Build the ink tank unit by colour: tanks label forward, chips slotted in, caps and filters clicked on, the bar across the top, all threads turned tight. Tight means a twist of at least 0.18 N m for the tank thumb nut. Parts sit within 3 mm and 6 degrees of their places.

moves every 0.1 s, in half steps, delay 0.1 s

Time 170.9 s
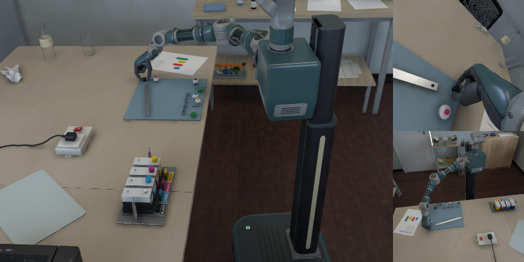C534 R426746726501600501401501510008t515531624i516566625m507543574r490540566l479539559e523679692

Rt500504500i500496500
R502492496t500503499i500497499
R502472496t500510497i501491497m500500498r500500498l500501498
R503446489t501516494i502485495m500500497r500500497l501500497
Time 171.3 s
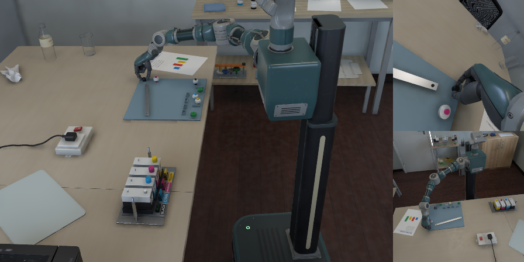C534 R426745725501600501401501510005t515533625i515563625m507543574r490540566l479539559e524678693

R506416467501498502500i502485495m500500497l501500497
R509400439500496500500t502516494i503484494m500500497r500500497l501501497
R513408410500494500500m500500497r500500497l501500497
R513430386500492500500i503484495m500500497r500500497l500500498
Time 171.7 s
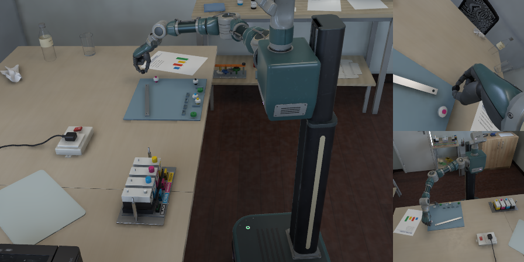C534 R427730719501600501400501509003t515535624i515563625m507544571r490540563l479539556e530673696

R516452371500490500500m500500497r500500497l500500498
R517466364497490499500
R517478361497490499500m500500497r500501497l500501498
R517486361499490498500e496494500
